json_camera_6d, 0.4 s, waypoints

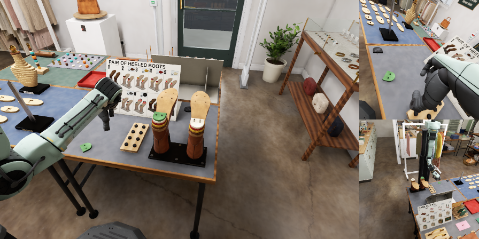R -331 18 858, -11 79 60, -44 -58 69, 32, tips 21 21 131, 21 91 132, 8 53 89, -13 48 80. Base. Camera 714, 1 -76 -65
{"arm": {"position": [-0.331, 0.018, 0.858], "rotation": [-0.893, 0.186, -0.410, -0.436, -0.581, 0.687], "gripper": 0.032, "thumb": [0.021, 0.021, 0.131], "index": [0.021, 0.091, 0.132], "middle": [0.008, 0.053, 0.089], "ring": [-0.013, 0.048, 0.080]}, "base": [0.000, 0.000, 0.000]}

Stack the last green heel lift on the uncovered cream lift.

{"arm": {"position": [-0.453, 0.111, 0.910], "rotation": [-0.736, 0.117, -0.667, -0.619, -0.515, 0.593], "gripper": 0.032, "thumb": [0.021, 0.021, 0.131], "index": [0.021, 0.091, 0.132], "middle": [0.008, 0.053, 0.089], "ring": [-0.013, 0.048, 0.079]}, "base": [0.000, 0.000, 0.000]}
